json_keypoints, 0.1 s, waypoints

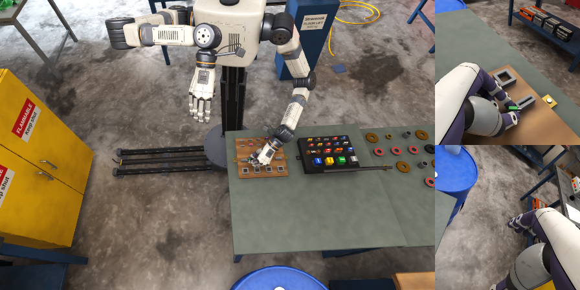R 521 18 1381, 0 0 -100, 100 0 0, 96, tips 15 -12 123, 21 106 124, 4 106 125, -13 107 122, -28 104 102. L 453 188 906, -2 -64 -77, -100 4 0, 0, tips 17 -38 125, 16 -55 125, 6 -43 73, -10 -41 65, -21 -39 59. Base. Camera 1023 181 2019, -48 -14 -86, -21 98 -4
{"right": {"points": [520.7, 18.4, 1500.7, 462.7, 18.5, 1380.7, 578.7, 18.4, 1380.7], "thumb": [15.0, -12.0, 123.1], "index": [21.1, 105.6, 124.2], "middle": [4.0, 106.3, 125.3], "ring": [-12.5, 106.7, 121.6], "little": [-28.1, 104.4, 102.2]}, "left": {"points": [455.5, 264.7, 997.6, 442.7, 188.1, 905.6, 462.7, 187.3, 905.7], "thumb": [16.5, -37.9, 124.6], "index": [16.3, -55.3, 125.3], "middle": [6.0, -43.3, 73.0], "ring": [-9.5, -40.7, 64.7], "little": [-21.4, -39.1, 58.6]}, "base": [0.0, 0.0, 0.000]}

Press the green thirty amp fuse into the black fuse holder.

{"right": {"points": [521.5, 19.6, 1500.2, 463.4, 19.7, 1380.2, 579.4, 19.5, 1380.2]}, "left": {"points": [454.8, 263.7, 996.6, 442.9, 187.0, 904.6, 463.3, 186.4, 904.6], "thumb": [16.5, -50.1, 119.8], "index": [18.1, -42.6, 120.3], "middle": [6.8, -43.2, 71.1], "ring": [-9.5, -40.7, 62.9], "little": [-20.4, -39.1, 56.7]}, "base": [-0.1, 0.2, 0.001]}
